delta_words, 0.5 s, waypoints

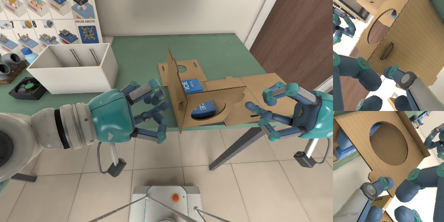R 178 211 166, -87 23 43, -28 -96 -5, 6, tips 0 0 123, 19 0 91, 0 19 91, -19 0 91. L -5 199 157, 81 31 49, -34 94 -4, 6, tips 0 0 124, 19 0 91, 0 -19 91, -19 0 91. Base. Head 0 54. Camera 323, 0 81 58, 100 0 0

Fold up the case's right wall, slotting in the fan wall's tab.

R right 19 down 27 away 20 tipnear 11 ccw 17 tipright 1 close 1i501500500m500500500r500500500 L right 0 close 1t500500499i499500501m500500501r500500500 E500500
